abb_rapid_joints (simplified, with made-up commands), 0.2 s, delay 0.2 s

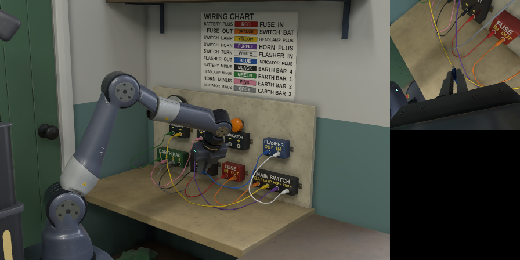R joints 27 33 73 34 78 -101, 545 -109 917, 22 50 -84, 91 -41 0, 10. Torso joints 350. Base. Camera -749 -1180 1432, 74 63 -22, 65 -76 0
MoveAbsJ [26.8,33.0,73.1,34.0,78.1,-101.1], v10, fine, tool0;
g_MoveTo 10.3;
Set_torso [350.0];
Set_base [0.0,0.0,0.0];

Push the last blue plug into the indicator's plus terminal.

MoveAbsJ [25.3,29.6,72.3,33.5,71.0,-83.0], v150, fine, tool0;
g_MoveTo 0.3;
Set_base [-0.1,0.0,0.0];
